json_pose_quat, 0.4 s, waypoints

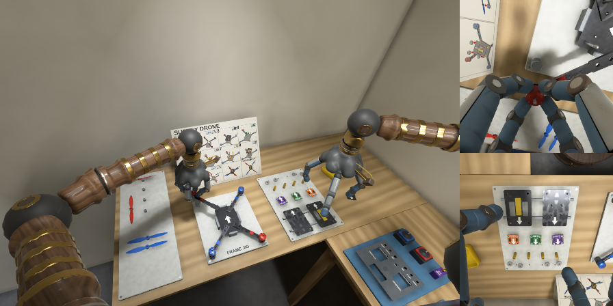R 475 -381 230, 0 0 -100, 71 71 0, 131, tips 0 -75 179, 146 0 157, 0 75 179, -146 0 157. L 680 89 104, 1 1 -100, -49 -87 -2, 22, tips 0 18 178, 20 0 178, 0 -23 178, -21 0 178. Base. Camera 116 170 852, 68 -28 -68, -33 -94 6
{"right": {"position": [0.475, -0.381, 0.230], "rotation": [0.001, -0.382, -0.924, 0.000], "gripper": 0.131, "thumb": [0.000, -0.075, 0.179], "index": [0.146, 0.000, 0.157], "middle": [0.000, 0.075, 0.179], "ring": [-0.146, 0.000, 0.157]}, "left": {"position": [0.680, 0.089, 0.104], "rotation": [0.009, -0.967, 0.255, -0.005], "gripper": 0.022, "thumb": [0.000, 0.018, 0.178], "index": [0.020, 0.000, 0.178], "middle": [0.000, -0.023, 0.178], "ring": [-0.021, 0.000, 0.178]}, "base": [0.000, 0.000, 0.000]}

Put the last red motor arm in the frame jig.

{"right": {"thumb": [0.000, -0.076, 0.178], "index": [0.147, 0.000, 0.158], "middle": [0.000, 0.076, 0.179]}, "left": {"position": [0.673, 0.080, 0.106], "rotation": [0.007, -0.970, 0.241, -0.001], "gripper": 0.007, "thumb": [0.000, 0.004, 0.169], "index": [-0.003, 0.000, 0.165], "middle": [0.000, -0.001, 0.166], "ring": [0.002, 0.000, 0.164]}}
